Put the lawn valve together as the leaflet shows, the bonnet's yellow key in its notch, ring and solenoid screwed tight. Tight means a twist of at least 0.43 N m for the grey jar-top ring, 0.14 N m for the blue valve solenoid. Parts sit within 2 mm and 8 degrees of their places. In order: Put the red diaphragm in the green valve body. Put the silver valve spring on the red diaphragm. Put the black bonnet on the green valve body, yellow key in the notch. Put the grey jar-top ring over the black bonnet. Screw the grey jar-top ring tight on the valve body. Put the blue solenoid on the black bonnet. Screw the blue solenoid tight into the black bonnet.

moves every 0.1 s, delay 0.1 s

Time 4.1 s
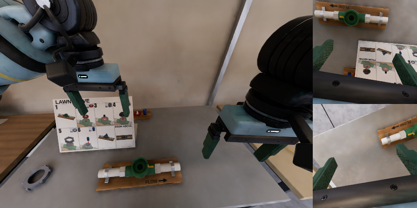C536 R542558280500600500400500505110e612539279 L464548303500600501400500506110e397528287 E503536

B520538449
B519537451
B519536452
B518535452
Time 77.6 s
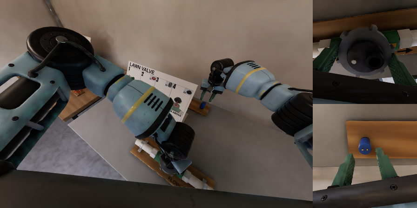C548 R575614361500600500408500538040e595553287 L512620275501600500551499414086e452525303 E505548

L499500501501550501500
L499500501501550501500
L499500502501550501500
L499500502501550500500e502499499
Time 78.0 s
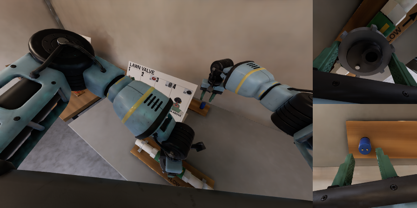C548 R575614362500600500408500538040e595554287 L512620275501600499479499402086e452526303 E505548

L499500502501551500500
L499500502501551500500
L499500502501550500500e502498499
L499500502501550500500
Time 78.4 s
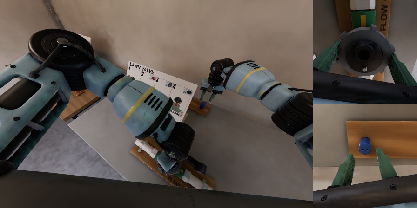C548 R575613361500600500408500538040e595553287 L512620275500600499413499450086e452525303 E505548

L499500502501551500500
L499500503501551499500e498499500
L500500503501550499500
L500500503501550499500
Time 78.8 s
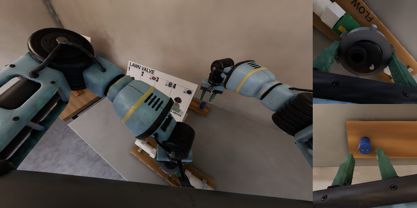C548 R575613361500600500408500538040e595553287 L512620275499600499401500514086e452526303 E505548

L500500503501550499500e499499500
L500500502501550499500
L500500502501547499500
L500500502500530499500
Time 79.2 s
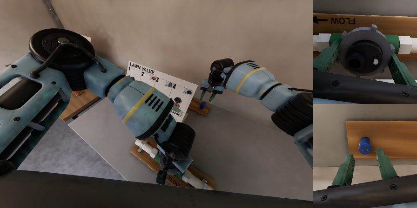C548 R575614362500600500408500538040e595553287 L512620275499600500436500577086e452526303 E505548

L500500502500512499500
hold
hold
R500510501500498500500 L499500501500502500521
